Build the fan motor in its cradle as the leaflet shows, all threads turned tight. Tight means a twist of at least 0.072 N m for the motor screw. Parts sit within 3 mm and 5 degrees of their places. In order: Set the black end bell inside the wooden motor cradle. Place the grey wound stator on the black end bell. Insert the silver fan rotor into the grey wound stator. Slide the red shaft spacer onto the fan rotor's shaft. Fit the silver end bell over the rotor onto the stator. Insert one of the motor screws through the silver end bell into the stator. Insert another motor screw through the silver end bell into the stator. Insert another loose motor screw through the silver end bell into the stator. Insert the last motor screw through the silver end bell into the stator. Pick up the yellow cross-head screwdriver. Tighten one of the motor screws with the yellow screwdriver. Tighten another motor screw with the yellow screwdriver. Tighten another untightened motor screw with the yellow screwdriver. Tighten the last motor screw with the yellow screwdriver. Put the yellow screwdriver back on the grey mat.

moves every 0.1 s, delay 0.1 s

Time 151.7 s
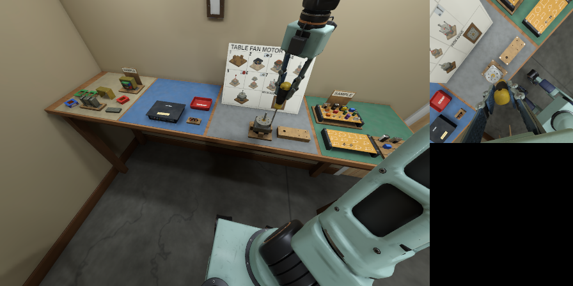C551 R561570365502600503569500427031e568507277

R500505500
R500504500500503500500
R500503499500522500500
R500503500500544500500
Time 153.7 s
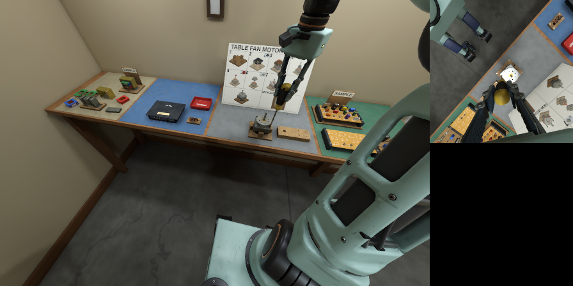C551 R561571365499600499445500584031e554504278

R500501501501555500500
R500501501501555499500
R500501501501555499500
R500501500501555499500
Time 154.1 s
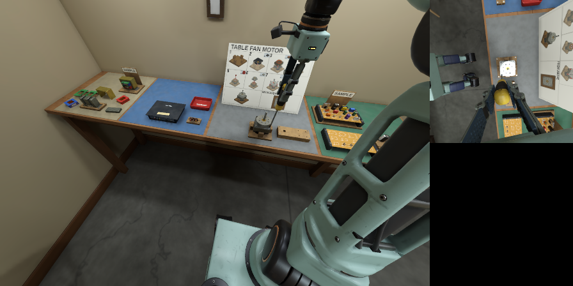C551 R560571365499600501525500597031e552503278

R501501500501555500500
R501501501501551500500
R500501501501532499500
R500501501501512499500
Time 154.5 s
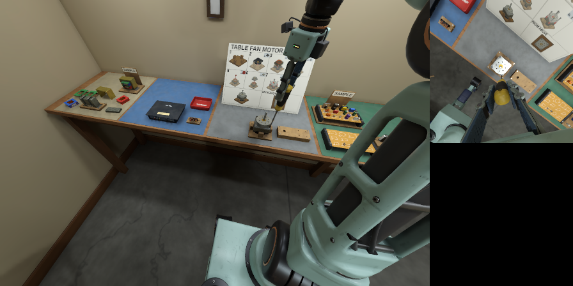C551 R561571365499600502585499553031e550503277

hold
hold
R500498500500493499500
R500495500500483499500e504500499
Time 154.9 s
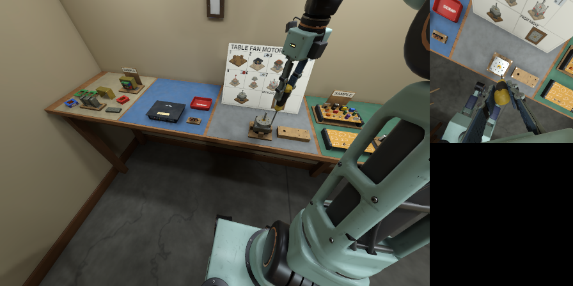C551 R561571365499600502587499550031e550503277

R500495500500468499500
R500497500500454500500
R500500500500448500500
R500500500500447500500
